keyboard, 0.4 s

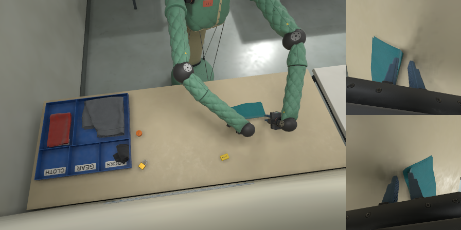R 409 1207 432, -2 84 54, -11 -53 84, 22. L 632 1205 459, -12 84 52, 11 53 -84, 22. Base. Camera 1237, -2 93 37, 100 2 0

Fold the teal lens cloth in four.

R> d2 r25 s15 k9 l1 L> d9 r24 s15 k9 l1
